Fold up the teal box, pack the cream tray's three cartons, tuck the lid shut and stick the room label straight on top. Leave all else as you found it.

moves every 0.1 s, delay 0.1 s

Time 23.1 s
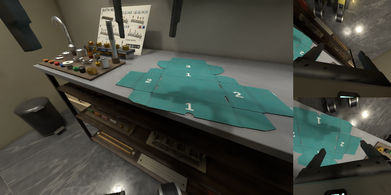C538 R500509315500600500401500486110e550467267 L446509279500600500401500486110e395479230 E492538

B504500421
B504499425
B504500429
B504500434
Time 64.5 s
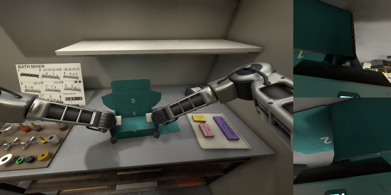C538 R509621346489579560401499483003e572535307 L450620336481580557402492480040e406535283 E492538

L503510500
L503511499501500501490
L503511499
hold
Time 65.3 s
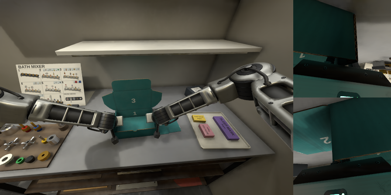C538 R509621346489579560401499484003e572535307 L452621337486580558402496483030e405535282 E492538

L501498504
L500498502
hold
L500501502
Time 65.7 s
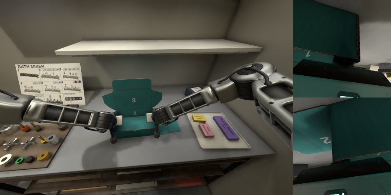C538 R509621346490579560401499484003e573535306 L454620337493580559401500488009e404535281 E492538

R504505502500501499523 L500503502
L500502501502500500500
hold
hold
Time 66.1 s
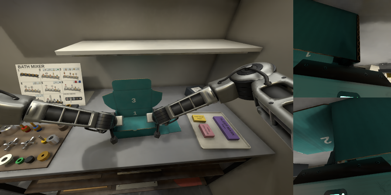C538 R510622346490580560401500485026e572535306 L454620337493580560401500488009e404535281 E492538

R501501499499501500500
R500491495493502499500
R499479490487503499500 L499502501
R498471488484504499500
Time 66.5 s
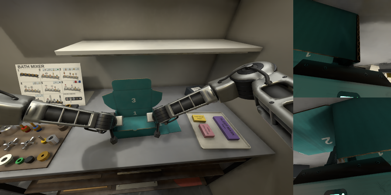C538 R510621345492582556401500486026e572533306 L454620337493580560401500489009e404535281 E492538

R500472488483505499500
R504475489482505499500
R509479491482504500490
R518485493483504503500
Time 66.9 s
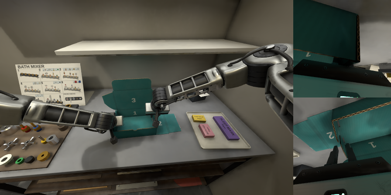C538 R511609340496594535400499493026e574523305 L454620337493580560401500488009e404535281 E492538

R528491496483505505483
R537497499483505507500
R542503501484505507495
R544509502487505507500 L499502500502500498500
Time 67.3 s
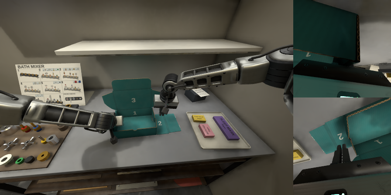C538 R522604338491599511400491501004e585523301 L454620337493580560401500488009e404535281 E492538

R545513503491505507500 L499501500502500496500
R545516504495505507500 L499502500502500495500
R543521504497505506500 L499502501502500495500
R533531503499504504500 L499502501502500496500
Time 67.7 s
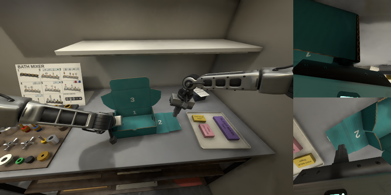C538 R541609340481598498402481510000e599530293 L454620337497579561401505488009e401536280 E492538

R521538502499503503500
R510526502
R503510501
hold
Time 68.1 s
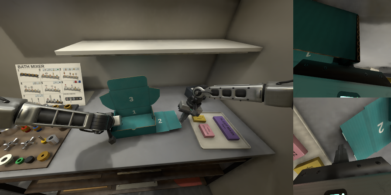C538 R551622340476597497404476515000e603537290 L454620337499579561401508488009e400536278 E492538

hold
R491500500500500501500
R484499499500500502500e495497505
R486495499500500504500 L500502501501500502500e504499503
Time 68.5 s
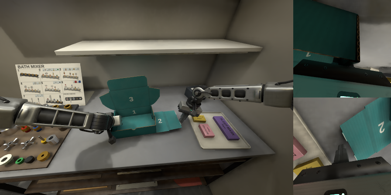C538 R550622341475597497404476515000e602537291 L454620337499579561401508488009e400536279 E492538

R493490499499500506510 L501502501501500505500
R493483499499500508507 L502501501501500506500
R489478498499500510509 L504502500501501505500
R487474498499499511500
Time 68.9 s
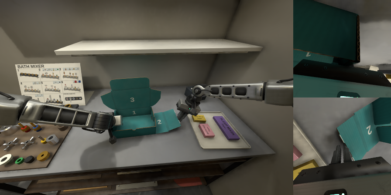C538 R545618340468595496406469515004e603535290 L453620337494580560401502488009e403534281 E492538

R485474496499498512521
R481479496500498512500
R478485496500498512523
R476493496499498512500
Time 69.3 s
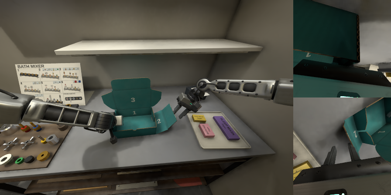C538 R539607339453588495412454513037e606535287 L454620338492579560401500488009e404534281 E492538

R474500495500498512518
R474504495501497510500
R474505496502497508504
R474505498503497504500
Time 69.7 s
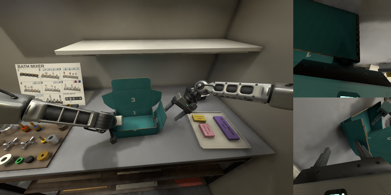C538 R529606337439579493421440510078e606539288 L454620337493579560401500488009e404534281 E492538

R475504499505496501492
R476503501508495499500e489496510
R478501502511495497480
R478499502513496492500
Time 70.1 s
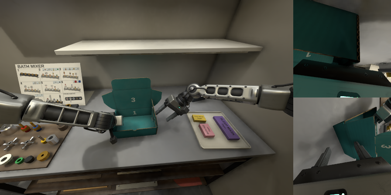C538 R518607336436577495423436501074e601540291 L454620337493579560401500488009e404534281 E492538

R478499501513497488491
R478499502513498486500
R480501502512499485500
R484505503512500484500
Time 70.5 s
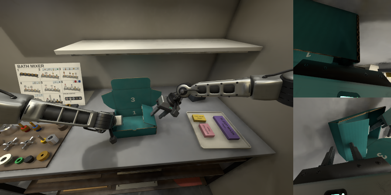C538 R510606337448585508415450486047e594532297 L453620337492580560401499488009e404534281 E492538

R489507504512501484500
R494508506512503485500
R498508506512505486497
R500509507512506486500
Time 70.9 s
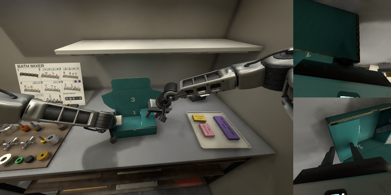C538 R505609338469592524406473481048e582524303 L454620337492580560401499488009e404534281 E492538

R500510507512506486500e473503509
R501510508511506488500e477512508
R501512508510505491500
R502513508506503494500
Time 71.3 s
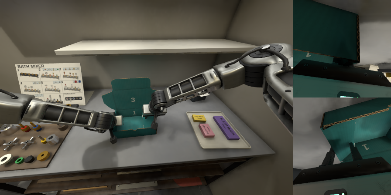C538 R504612341489590541401494486045e571524306 L454620337492580560401500488009e404534281 E492538

R504514507502502497495
R507517505
R508519503500500500500
R510512502
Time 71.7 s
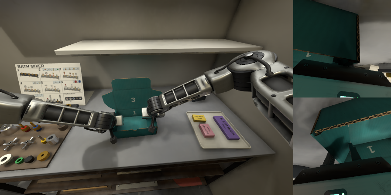C538 R506618343495588547401500489041e567528307 L454620337493580560401500488009e404534281 E492538

R511502502e511507498
R511497502500501499500e514504497
R512496502501501498500e512502497
R513495503501502497500e508499498
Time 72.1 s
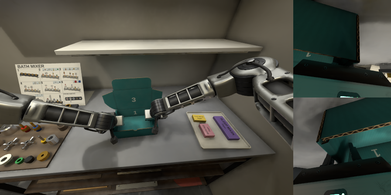C538 R509620344494588546401500488042e571531307 L455620338494579561401501489009e404534281 E492538

R514495503
R516497503500502496500
R516498503500502495500
R515498504501503495500
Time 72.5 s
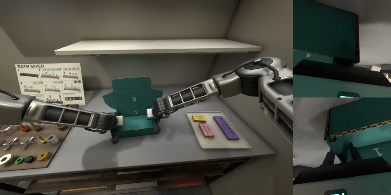C538 R512619344496588547401501489043e574531306 L456620337495579561401502489009e404535281 E492538

R514498503501503496500
R513498503501502496500
R512498503
R511500503501503497506
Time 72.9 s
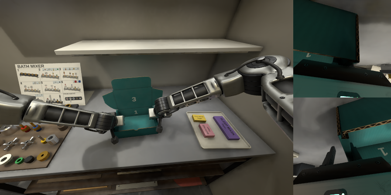C538 R515618344500588547401505490044e575530305 L456620338495579561401503489009e404535281 E492538

R510501503
R508505503506503497500
R505508503512504497500
R501508502513504497500
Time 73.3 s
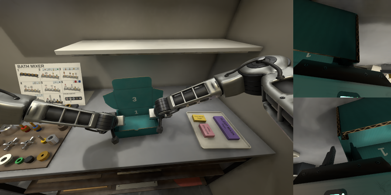C538 R516618344500587550401505491043e575531306 L456620338495579561401502489009e405535282 E492538

R498506502511502498500
R499506502
R500508501504502499500
R500510501
